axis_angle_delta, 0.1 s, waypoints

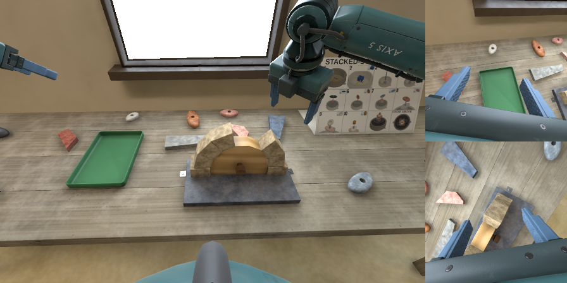R 510 -192 259, 23 -18 -96, -74 -67 -5, 84. L 591 446 319, 67 -24 -70, -34 -94 0, 84. Base. Head 0 42. Camera 113 0 511, 74 0 -67, 0 -100 0

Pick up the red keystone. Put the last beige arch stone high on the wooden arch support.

right position: -0.4 0.4 2.1; rotation: -0.29 -0.30 0.91 19.6
left position: 0.0 0.0 0.0; rotation: 0.01 -0.84 0.54 0.4
base: 0.0 0.0 0.0
head: -0.2 0.0
